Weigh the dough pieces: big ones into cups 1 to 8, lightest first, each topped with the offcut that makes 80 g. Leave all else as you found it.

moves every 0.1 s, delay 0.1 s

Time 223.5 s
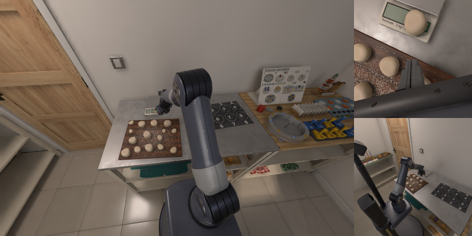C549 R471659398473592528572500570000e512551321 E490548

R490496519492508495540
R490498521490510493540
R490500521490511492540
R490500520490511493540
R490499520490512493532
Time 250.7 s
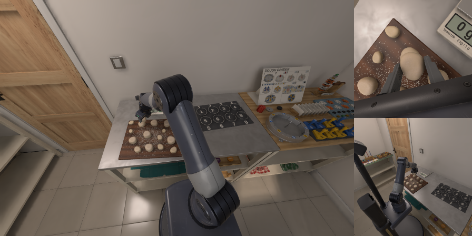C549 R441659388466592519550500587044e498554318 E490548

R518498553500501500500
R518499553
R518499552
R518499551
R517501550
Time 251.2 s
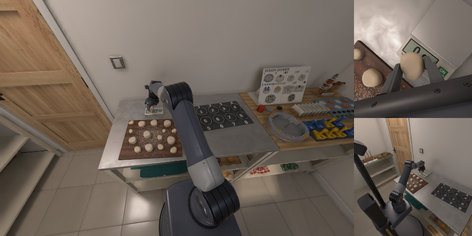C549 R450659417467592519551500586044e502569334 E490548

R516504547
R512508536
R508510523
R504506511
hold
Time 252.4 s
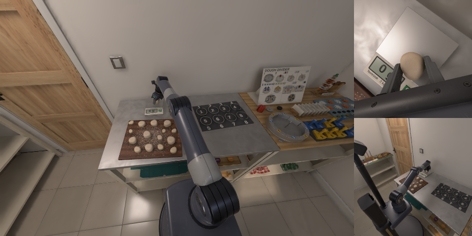C549 R456664437467592520551500586044e504595347 E490548

R501498499
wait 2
R501504499
R501509499
R501510499
R501508499
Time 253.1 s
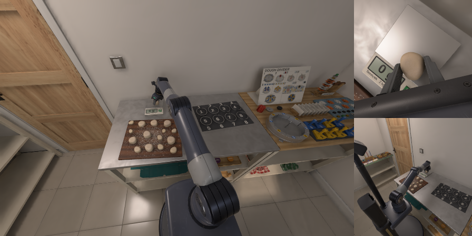C549 R456666437467592520551500586044e504595347 E490548

R501505499
R501502499500500500515
hold
hold
hold
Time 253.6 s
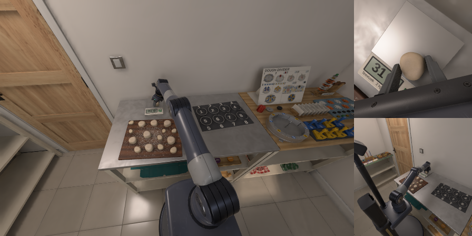C549 R456669437467592520551500586054e504596347 E490548

hold
hold
hold
hold
hold
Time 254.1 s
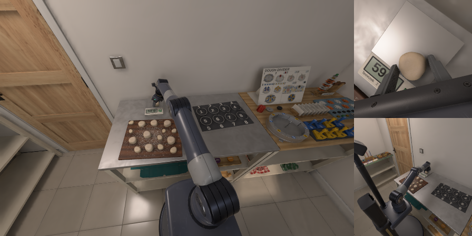C549 R456668437467592520551500586059e504596347 E490548

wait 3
R500488498
R499477494500501500500
R493475480499503498500
R487480466497504496500
R484486458494507494500
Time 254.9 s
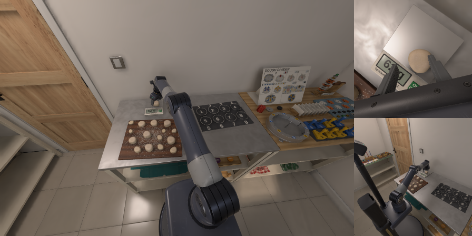C549 R453660431469593519553500585059e503588344 E490548

R484492455493509492500
R483496453492510491500
R484498453492510491500
R484500454492510491500
R483500454492510491500
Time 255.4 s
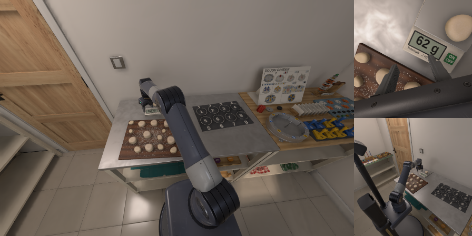C549 R444658406487599510567501574059e495573333 E490548

R485501457493509492500
R486502461494508493500
R490504469496505496500
R492506478497503498500
R497503488
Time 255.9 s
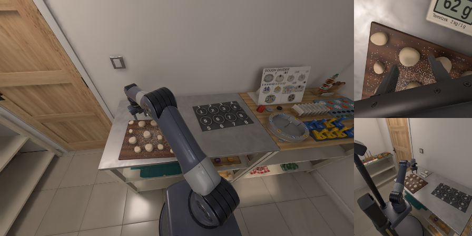C549 R436660386500600501577500564059e487570325 E490548

hold
R501499499
hold
R501501499
R500509499
R499518499500500500497
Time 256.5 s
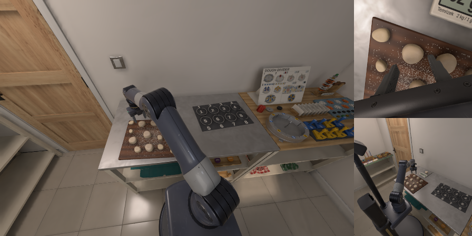C549 R436661384500600500578500563059e486570324 E490548

R499523500
R501523500501500500497
R502519499
R501513499500500501497
R501507499
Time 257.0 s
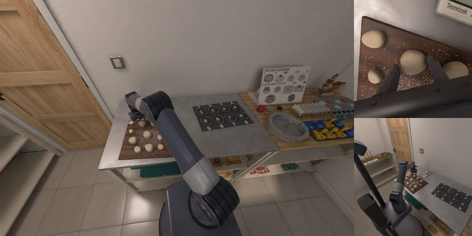C549 R435672384500600500578499563054e484575326 E490548

R501502500500500500497
hold
R501499499500500500497
hold
R501499499500500500497
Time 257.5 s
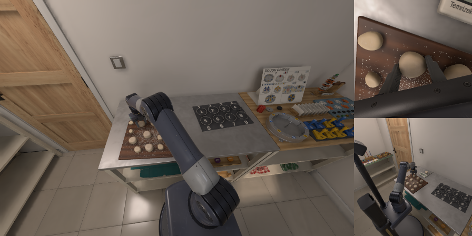C549 R435674384500600500578500563048e483576327 E490548

R501499499500500500497
R501499499500500500497
R501499499500500500497
R501499499500500500497
R501499499500500500497
hold
R502496500
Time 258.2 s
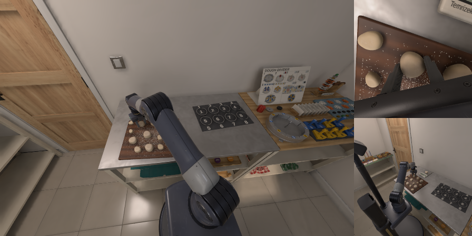C549 R435674384500600500578500563044e483576327 E490548

R504485500
R509473502
R522468506500501501500
R537470510500502501500
R548479514500506500500
